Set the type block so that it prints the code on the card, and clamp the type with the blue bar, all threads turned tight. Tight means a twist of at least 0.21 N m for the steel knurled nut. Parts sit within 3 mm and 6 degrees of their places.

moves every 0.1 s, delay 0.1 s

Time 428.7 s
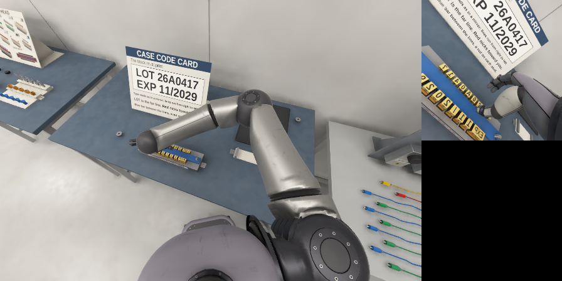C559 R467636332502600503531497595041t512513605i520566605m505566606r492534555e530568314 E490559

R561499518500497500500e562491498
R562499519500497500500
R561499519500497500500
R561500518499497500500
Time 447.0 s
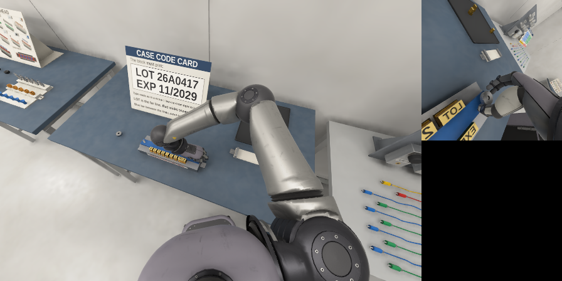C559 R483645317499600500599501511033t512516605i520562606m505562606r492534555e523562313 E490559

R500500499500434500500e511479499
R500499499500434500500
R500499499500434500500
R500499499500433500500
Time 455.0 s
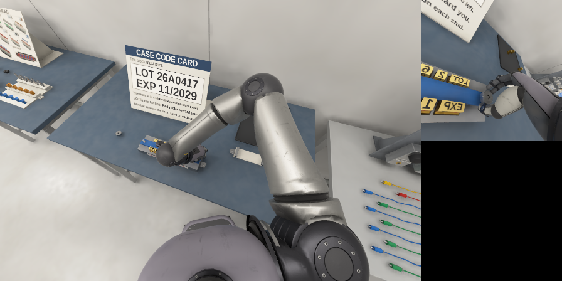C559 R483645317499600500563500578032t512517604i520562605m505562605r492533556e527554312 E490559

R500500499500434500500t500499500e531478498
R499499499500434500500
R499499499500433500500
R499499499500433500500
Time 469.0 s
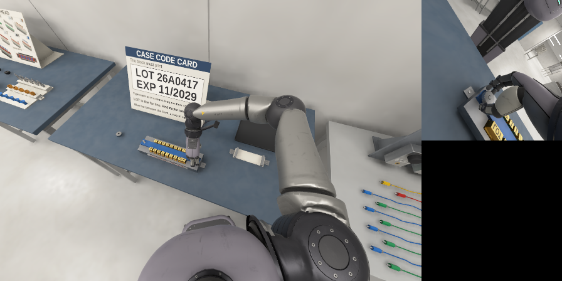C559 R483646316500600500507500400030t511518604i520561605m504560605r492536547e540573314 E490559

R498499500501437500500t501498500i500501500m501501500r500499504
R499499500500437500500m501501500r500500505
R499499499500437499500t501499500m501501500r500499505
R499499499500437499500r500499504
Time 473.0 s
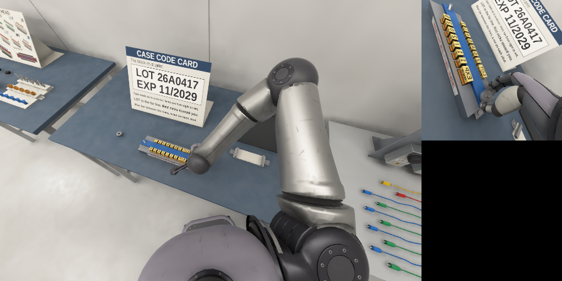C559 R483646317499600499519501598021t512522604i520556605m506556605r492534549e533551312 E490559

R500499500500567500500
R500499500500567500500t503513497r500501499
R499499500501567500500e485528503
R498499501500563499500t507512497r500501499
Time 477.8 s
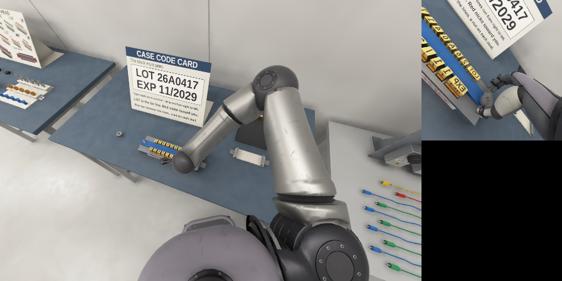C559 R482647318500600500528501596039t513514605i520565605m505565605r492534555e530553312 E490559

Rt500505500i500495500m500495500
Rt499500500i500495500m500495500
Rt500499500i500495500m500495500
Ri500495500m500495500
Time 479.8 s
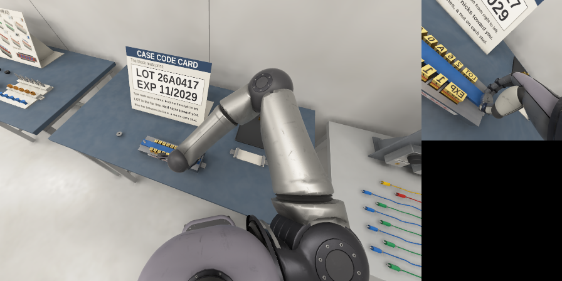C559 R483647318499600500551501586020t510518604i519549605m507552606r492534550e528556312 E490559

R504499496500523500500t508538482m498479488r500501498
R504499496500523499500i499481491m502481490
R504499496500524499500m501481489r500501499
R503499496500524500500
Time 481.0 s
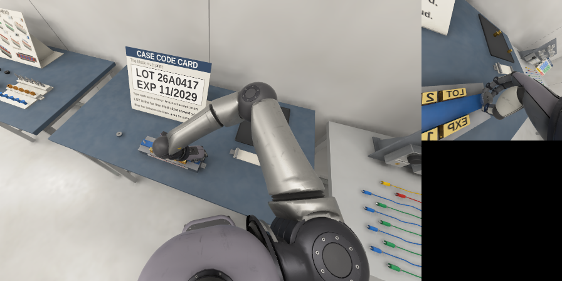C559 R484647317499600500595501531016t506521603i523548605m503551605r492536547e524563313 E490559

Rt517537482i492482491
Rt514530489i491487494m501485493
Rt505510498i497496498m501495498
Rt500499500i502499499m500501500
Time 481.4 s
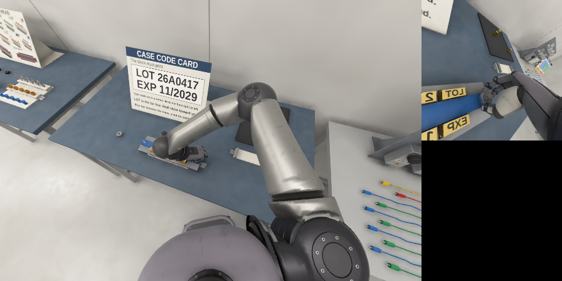C559 R484647316499600500595500531018t507520604i522550605m504551605r492536547e524563313 E490559

Rt499499499i503499499m499503500
Rt499498499i502501499m499504500
Rt500498499i501503499m499505500
Rt503491501i500516500m500512501r500499504
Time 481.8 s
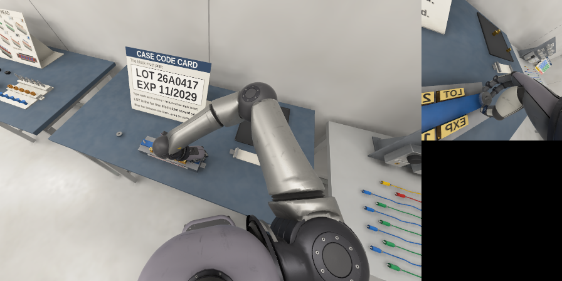C559 R484647317499600500595501530023t506517603i526550604m504554605r492536547e524563313 E490559

Rt505490501i498517501m501512501r500498505
Rt505495501i496513501r500498505
Rt503500501m501505500r500499505
Rt502503500i496501500
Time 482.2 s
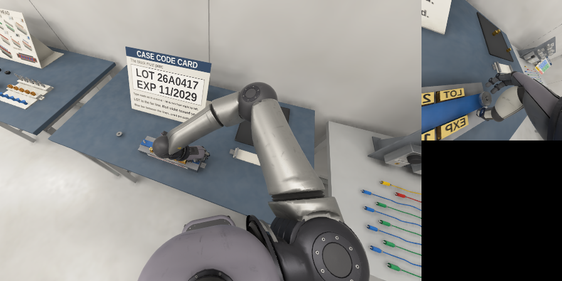C559 R484647317499600500595501530045t511509604i523567605m504566606r492533553e524563313 E490559

Rm501501500
R499499499500499500500
R496499501501494500500
R493499504501486500500
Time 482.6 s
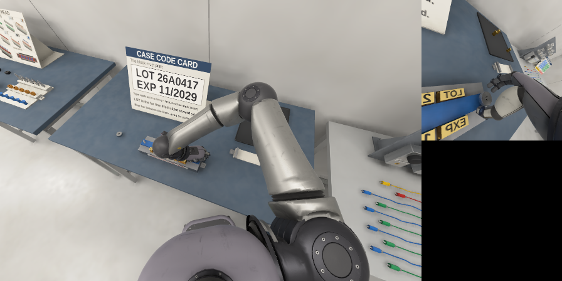C559 R484647317499600500595501531043t512511604i520567605m505567605r492534555e523563313 E490559

R494500504500469500500
R497500502500453500500
R499499500500441500500e515480499
R500499498500440500500
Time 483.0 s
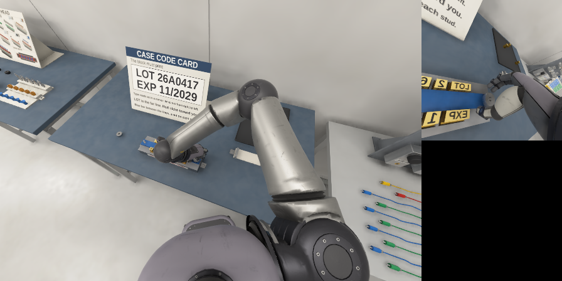C559 R482647318499600500568501574043t512512604i520567605m505567605r492534555e525558313 E490559

R500499498500453500500
R500499498500471500500
R500499499500486500500
hold
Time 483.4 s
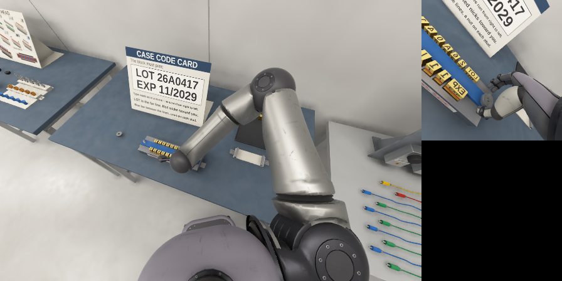C559 R482646318499600500529501596043t512512604i520567605m505567605r492534555e530553312 E490559

hold
Rt500504500i500496500m500495499
Rt500505500i500495500
Rm500495500
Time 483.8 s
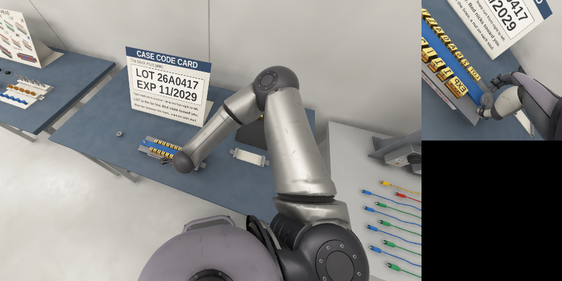C559 R482646318499600500528501596039t512513604i520565605m505565605r492534555e530553312 E490559

Rt500504500i500495500m500496500
Rt500504500i500496500m500496500
Rt500499500i500496500m500495500
Ri500496500m500496500
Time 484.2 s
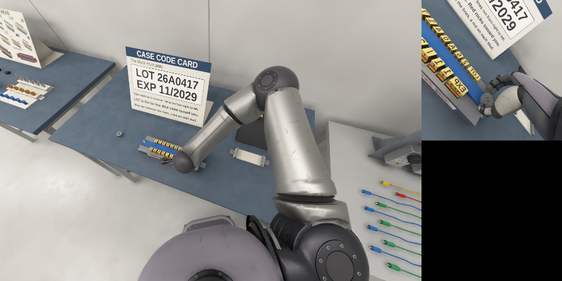C559 R482646318499600500528501596030t512516604i520559605m505559605r492534555e530553312 E490559

Ri500496500m500496500
Ri500496500m500495500
Ri500496500
Ri500496500m500496500
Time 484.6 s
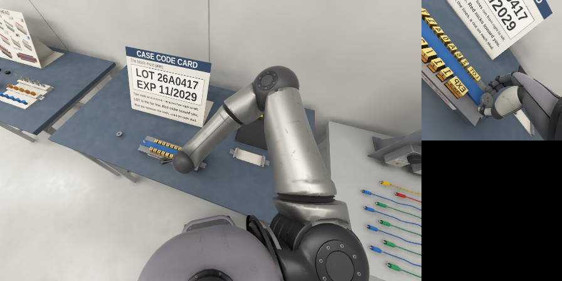C559 R482646318499600500528501596027t512515604i520555605m505554605r492534555e530553312 E490559

Ri500495500m500501500
Ri499495500
Ri499495500m500501500
Ri500495500
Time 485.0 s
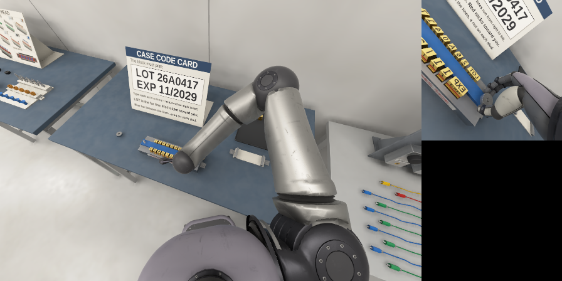C559 R482646318499600500528501596025t512515604i520550605m505554605r492534555e530553312 E490559

Rt501513498i499495498m500495498r500500499
Rt502521495i498492496m500491496r500500497
Ri498492496
R500500499500501500500t502522494i498490495m499491496
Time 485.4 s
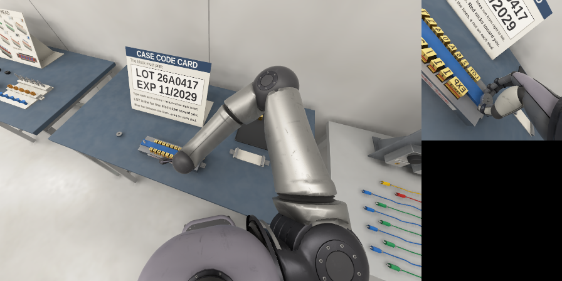C559 R482646318499600499528501596020t513518604i520549605m506553605r492534553e530553312 E490559

R501500499500508500500t501525493i498488495m499489495r500500498
R502499499500515500500t501527491i497487494m499488494r500500498
R503499498501520500500t502530489i497486494m499486494r500500498
R504499498501522499500t503533486i497484492m499484492r500500498
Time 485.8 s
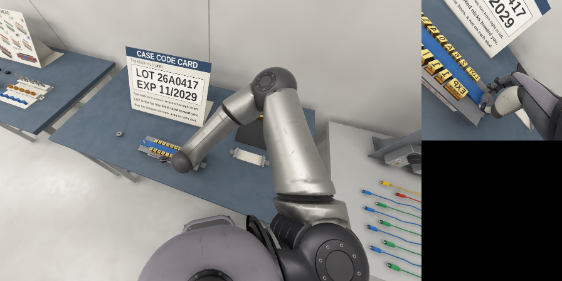C559 R482646318499600500542501591018t512519604i520548605m505553604r492534551e529555312 E490559

R504499498500523499500t504536484i497482491m499482491r500500498
R504499498500523500500i495484492r500501498
R504499498500523500500i494487494
R505499497500523500500t507535484i496485493r500501499
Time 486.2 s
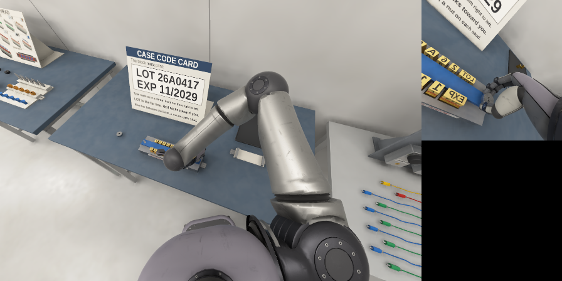C559 R483647318499600500565501576017t508520604i521545604m506553605r492534548e527557312 E490559

R505499496500524499500e499511502
R505499496500524499500
R506499495499524499500t513535484m498480489r500501499
R507499494499523500500
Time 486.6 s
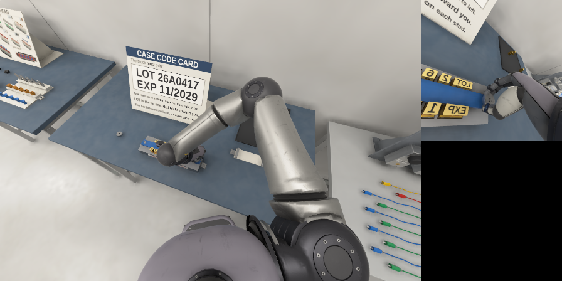C559 R483646317499600501583500555016t503521603i519544604m507554605r492535548e525561312 E490559

R506499493499523500500t517535484i498488494
R506499492500522499500t513535485i498487493m497482491
R506499492500516499500
hold
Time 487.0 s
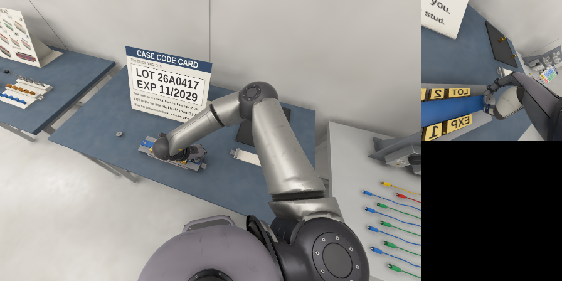C559 R483647317499600502594500533014t499522602i518543603m510553605r492536547e524563312 E490559

hold
hold
Rt514527491i499491495m495486493
Rt505510499i500497499m498495499
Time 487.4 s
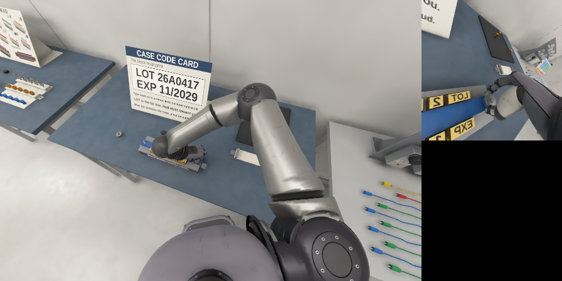C559 R483647317499600502595500531014t498522602i518543603m509553604r492536547e525564312 E490559

Rt500499500i500501500m501500500
Rt500498500i500503500m501502500
Rt501497499i499505500m501503499
Rt501497500i499504500m501504500
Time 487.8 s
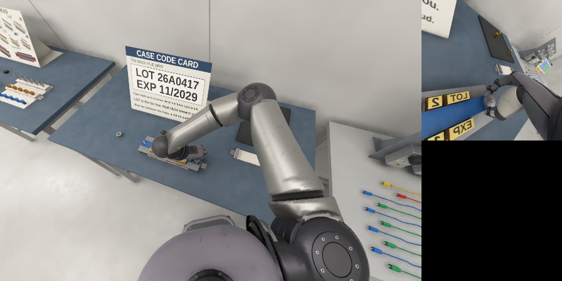C559 R484647317500600501595500530020t497519602i519547604m510555605r492536547e525564312 E490559

Rt508491501i499515500m501511500r500499504
Rt511492502i500520500m499510500r500498505
Rt511495502i501516500m496508500r500498506
Rt507499502i501508501r500499505
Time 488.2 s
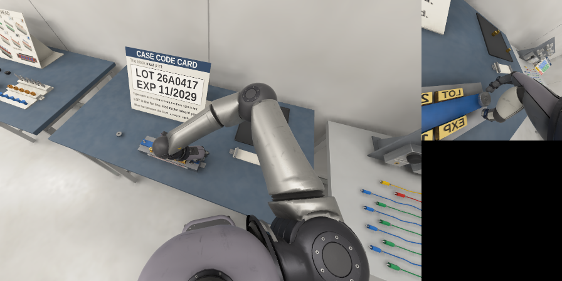C559 R484647317500600501595500530041t506511603i518562604m509567605r492534551e524564313 E490559

R499499500t504501501i501502501
R496499501500495500500t503501501m499500501
R493499503500486500500
R493499503500469500500m499500500
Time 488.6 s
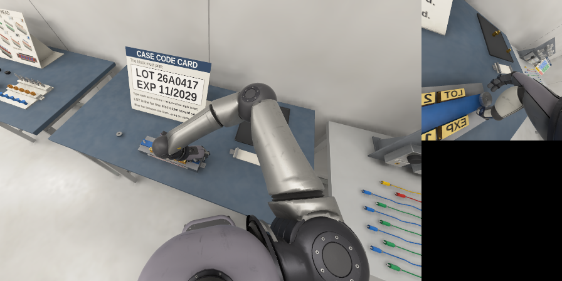C559 R483646317500600501593500536044t512511605i520567605m506568605r492534555e523564313 E490559

R496500502500452500500
R499500500500441500500
R500499499500440500500
R500499498500454500500
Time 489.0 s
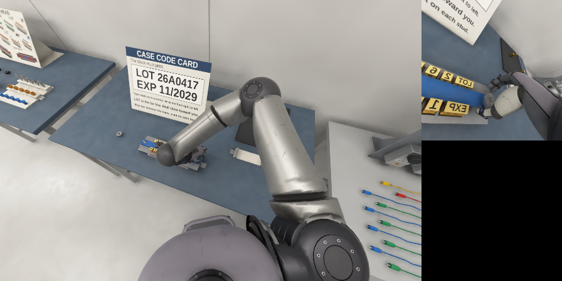C559 R482647318499600500560500580043t512511605i520567605m505567605r492534555e527557313 E490559

R500499498500470500500
R500499499500486500500
hold
hold
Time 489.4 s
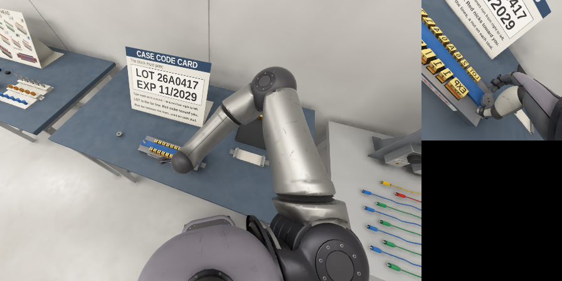C559 R482646318499600500528500596043t512511605i520567605m505567605r492534555e529553312 E490559

Rt500504500i500496500m500496501
Rt500505500i500495500
Ri500495500m500495500
Rt500505500i500495500m500494500
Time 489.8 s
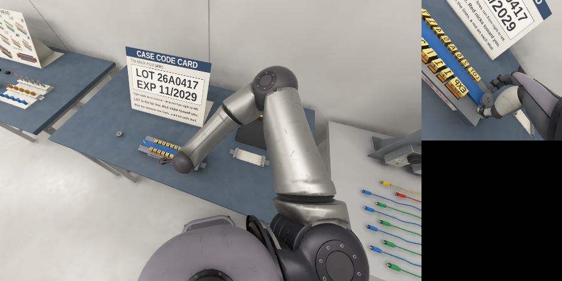C559 R482646318499600500528500596037t512515605i520563606m505564606r492534555e529553312 E490559

Rt500505500i500495500m500494500
Rt500500499i500494500m500495500
Ri500494500m500494500
Ri500494500m500494500
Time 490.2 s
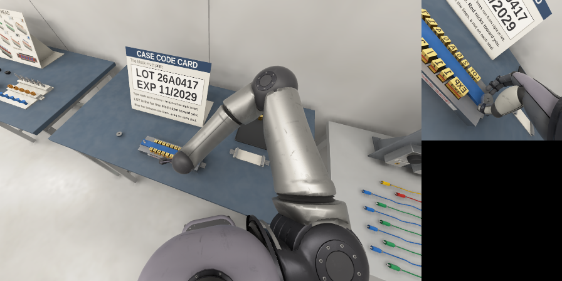C559 R482646318499600500529500596029t512516605i520557606m505558606r492534555e530553312 E490559

Ri500494500m500494500
Ri500494500m500494500
Ri500494500m500499500
Ri500494500m500500499
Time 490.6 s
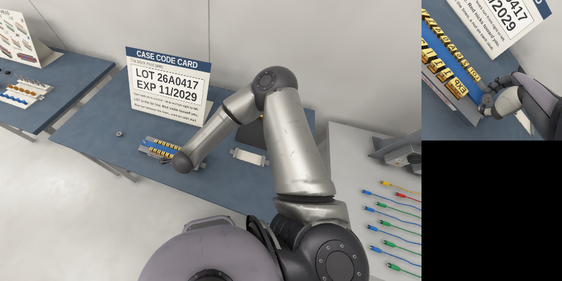C559 R482646318499600500529500596023t512515604i520549606m505552606r492534555e529553312 E490559

Ri500494500
Rt501515498i499493497m500490496
Rt503527493i497488494m499485494r500500498
Rt503529491i497487493m499484493
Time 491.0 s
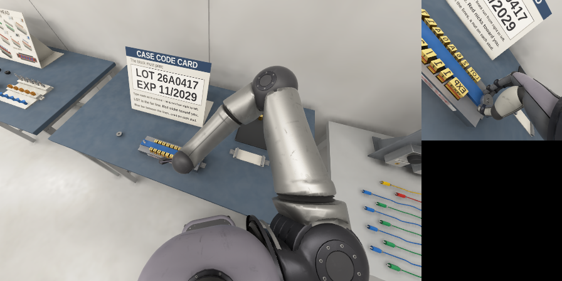C559 R482646318499600500529500596019t513517604i520546605m506551605r492534555e530553312 E490559

R500500498500501500500t503531489i497486493m499483492r500500497
R502499498500507500500t501532487i497486493m499481490
R503499498500515500500t501535484i496486492m497479488r500500498e499509502
R503499498500520500500t500535484i495487493r500500498
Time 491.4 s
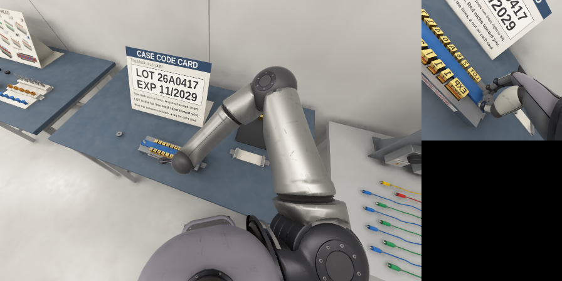C559 R482647318499600500533500594014t516520604i522543604m507551605r492534552e529554312 E490559

R505499497500523500500t500537483i494483493m497475487r500500498
R507499495499523499500t498532484i497482492m497475486r500500498
R507498491499523500500t498521488i497482491m498479489r500500498
R505499491499523499500t497523487i495481490m497478488r500501498
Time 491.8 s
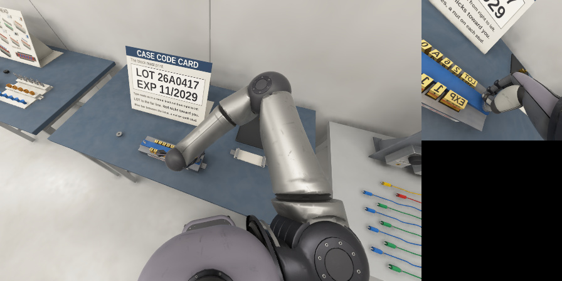C559 R483646318499600501557500582000t521536600i519541604m506547605r492534550e528557311 E490559

R504499490499523500500m497478488
R503500490499523500500t497523487i493480489m497477487
R502500489499522500500t497523487i492479489m496477487r500501499
R500500490499522500500t496524486i492479488m496476486
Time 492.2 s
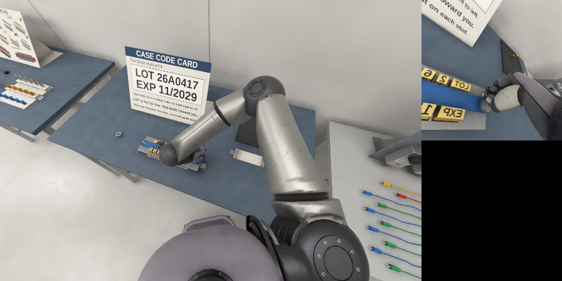C559 R483646318499600501578500563000t523537600i520541605m506546606r492535548e526560312 E490559

R500501490499522500500t496525485
R499501490499523500500t496526484m496475484r500501499
R497501489499522500500m496476485
R496500489498515500500
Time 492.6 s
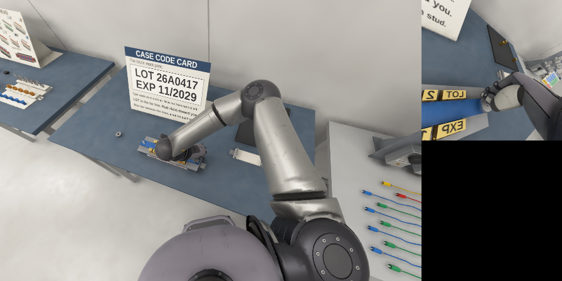C559 R484646318499600502592500539000t523537600i521542605m506544607r492536547e524563312 E490559

hold
R494500492499502500500
Rt494525485
hold
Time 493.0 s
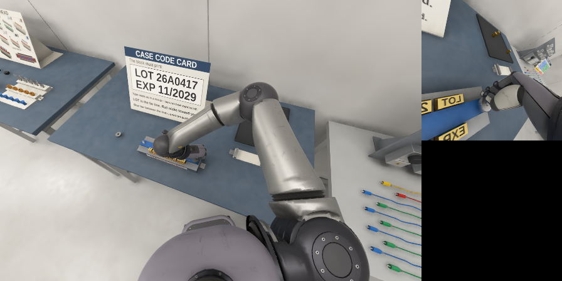C559 R484646317500600501595499530000t524538600i521541605m506544607r492536546e523563312 E490559

Rt496524486i492480489m496478485
R494498492t495518491i494485492m497483488r500499502
R494496493t493505500i498498499m499494495r500499504
R493493493t491493504i500507501m499503498r500497506
R494490493t491491504i500505500m499504498r500498506
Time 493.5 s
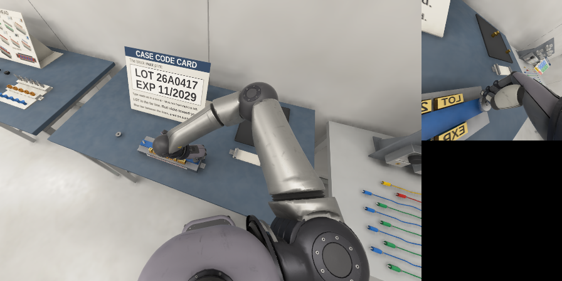C559 R484645317500600501595499530000t525541601i521548607m506548607r492534551e524563312 E490559

R495489494t489489504i499501499r500499505
R497490494t487488504m499499498
R499493497t488490502m499498498
R500495500t495498500m499498499
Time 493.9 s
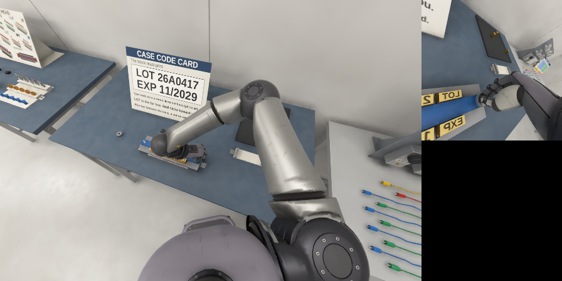C559 R484642317500600501595500530007t512528605i520547606m505548604r492534555e525562314 E490559

Rt499502500
Rt501503500m500500501
hold
hold
hold
